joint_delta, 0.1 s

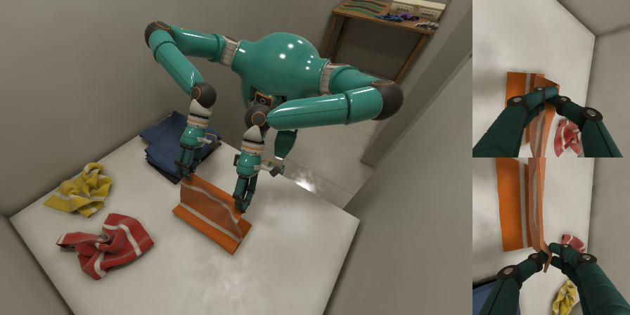R joints 138 53 -99 97 -104 62 -98, 656 -58 963, 62 6 -79, 79 -5 61, 0, tips 0 -11 146, 12 4 148, -12 5 147. L joints 135 57 -97 95 -108 72 72, 671 131 962, 61 12 -78, 79 -6 61, 0, tips 0 4 143, 12 2 144, -12 -8 147. Torso joints 366. Base. Camera 933 241 1490, -58 -29 -76, -46 89 2

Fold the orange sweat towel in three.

R500505496524481501523500t500530482i500476486m500478488 L497507499521487499520500t500477485i500514491m500523488
